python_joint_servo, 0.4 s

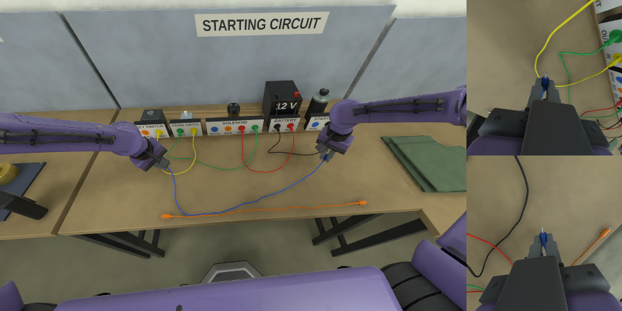R joints 147 37 4 104 -39 -60 84, 484 -394 962, 0 -14 -99, -72 -69 10, 13. L joints 144 30 17 116 -50 -34 96, 506 215 961, 25 -14 -96, 64 -72 27, 13. Torso joints 778. Base. Head -5 53. Camera 124 -7 1486, 60 -5 -80, -9 -100 0
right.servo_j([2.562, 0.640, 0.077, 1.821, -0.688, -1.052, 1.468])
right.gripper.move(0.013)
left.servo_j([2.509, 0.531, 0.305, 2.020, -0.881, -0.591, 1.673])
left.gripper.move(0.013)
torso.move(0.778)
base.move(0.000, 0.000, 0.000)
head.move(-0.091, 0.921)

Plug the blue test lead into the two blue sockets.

right.servo_j([2.319, 0.663, 0.275, 1.478, -0.681, -1.180, 1.024])
right.gripper.move(0.000)
left.servo_j([2.112, 0.521, 0.724, 1.669, -0.762, -0.676, 1.248])
left.gripper.move(0.000)
head.move(-0.091, 0.920)
